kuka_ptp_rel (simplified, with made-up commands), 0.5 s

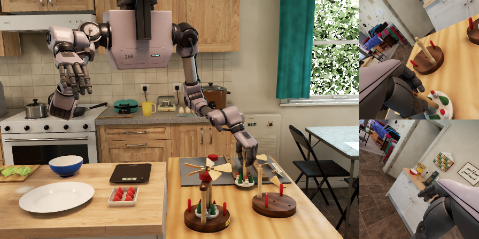R joints 26 24 125 29 -95 8, 549 -320 1351, 25 4 -97, 95 16 26, 96, tips 15 -12 123, 26 105 124, 5 106 125, -16 106 122, -40 102 103. L joints -21 13 107 -2 -52 25, 365 361 975, 0 0 -100, -96 -27 0, 14, tips 15 -33 125, 22 -64 125, 5 -61 125, -11 -40 66, -27 -38 60. Torso joints 787. Base. Camera 1594 -406 1485, -91 35 -21, 36 93 -2

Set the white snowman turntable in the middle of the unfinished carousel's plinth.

L: PTP_REL {A1 0.07, A2 -0.12, A3 -0.08, A4 -0.06, A5 0.01, A6 -0.06}
L: GRIP(0.0)
L: SET_thumb({thumb_x 0.4, thumb_y -8.7, thumb_z -3.0})
L: SET_index({index_x -0.2, index_y 6.3, index_z -1.3})
L: SET_middle({middle_x 0.0, middle_y 4.2, middle_z -1.4})
